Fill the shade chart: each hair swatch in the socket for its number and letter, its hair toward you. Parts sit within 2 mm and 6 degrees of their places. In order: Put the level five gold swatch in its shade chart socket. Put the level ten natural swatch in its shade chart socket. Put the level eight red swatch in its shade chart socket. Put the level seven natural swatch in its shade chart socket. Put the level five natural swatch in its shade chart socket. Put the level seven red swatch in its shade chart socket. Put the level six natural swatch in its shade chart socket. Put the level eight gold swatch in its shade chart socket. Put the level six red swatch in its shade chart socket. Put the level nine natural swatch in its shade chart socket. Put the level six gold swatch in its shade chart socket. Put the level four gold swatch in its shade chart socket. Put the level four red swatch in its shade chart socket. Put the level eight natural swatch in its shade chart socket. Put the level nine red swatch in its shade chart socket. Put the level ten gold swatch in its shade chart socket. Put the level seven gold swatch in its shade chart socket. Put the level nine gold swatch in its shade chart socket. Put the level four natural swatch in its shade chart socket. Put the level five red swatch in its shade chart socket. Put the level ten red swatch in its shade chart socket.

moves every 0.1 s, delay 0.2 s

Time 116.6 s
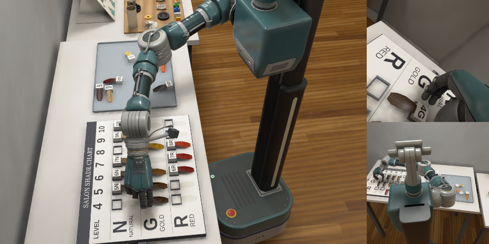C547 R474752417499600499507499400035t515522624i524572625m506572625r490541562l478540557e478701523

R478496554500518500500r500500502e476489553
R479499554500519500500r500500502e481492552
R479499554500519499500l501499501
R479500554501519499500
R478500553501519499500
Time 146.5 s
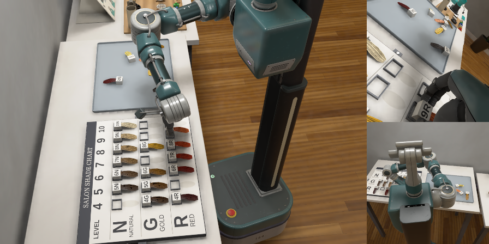C547 R490755482502600500488500599023t515529624i523567625m506566625r490542556l478542551e472689532

R502507501t499510497i500496499m500494497e500514503
R501505501t500503499i500499500m500498499
R501503500t500499500i500501500m500501500
Rt500499500i500502500
Rt500498500i500502500m500502500
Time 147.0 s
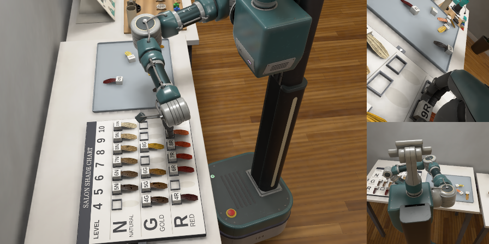C547 R490758482502600500488500599025t515528624i524568625m506567625r490542556l478542551e473694532

Rt500498500i500503500m500502500
Rt500497500i500503500m500504500
Rt500496500i500501500r500499502l500499501
Rr500497503
R501500501r500498506l501498505
Ri500501500l501499504
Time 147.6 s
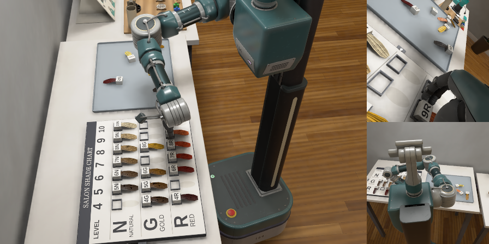C547 R490758482502600500487500599033t515523624i524571625m506572625r490542557l478541551e473694532

Ri500501500
Rr500500502l500499505
Rr500500502
Rr500500502
R501497500r500500502
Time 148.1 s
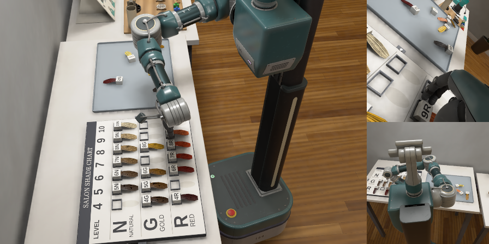C547 R490758482502600500487500599035t514522624i524572625m506572625r490540563l478539557e473694532

R501492500r500500502
R501485500e499486499
R501478500e499480499
R501471500e499473499
R501465500
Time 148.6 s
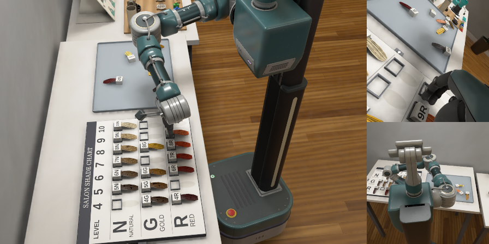C547 R490754482502600500487500599035t514522624i524572625m506572625r490540565l478539560e472692532

R500468500e501470500
R500474500e502473500
R501483500e502482500
Re501492500
hold
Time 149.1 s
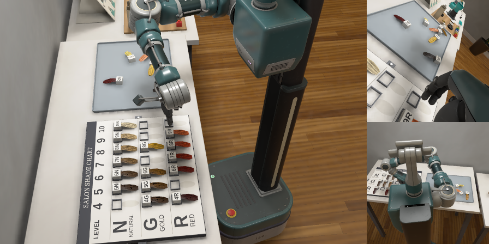C547 R490739482502600500487500599035t514522624i524572625m506572625r490540566l478539560e472678532

hold
hold
B500502498
B499509492
B499519483
B499530474
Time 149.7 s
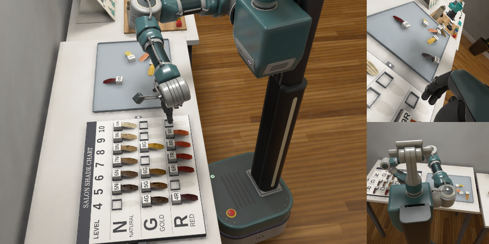C547 R490738482502600500488500599035t514522624i524572625m506572625r490540566l478539560e473676532

B500540466
B500548459
B501555453
B501560448
B501564445
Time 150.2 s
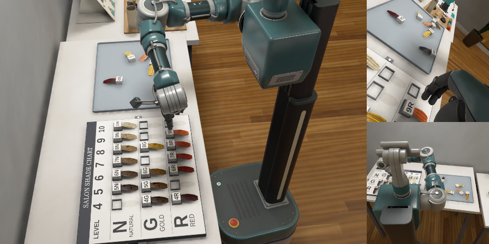C547 R491738475502600500499500600035t514522624i524572625m506572625r490540566l478539560e478676527

B501565443
B502565443
B502564444
B501561446
B500557450
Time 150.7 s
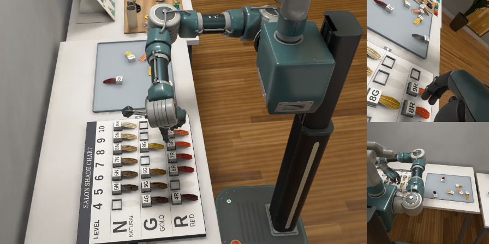C547 R489738461502600499518500598035t514522624i524572625m506572625r490540566l478539560e487676516

B500550456
B500542463
B500533471
B500524479
B500513489
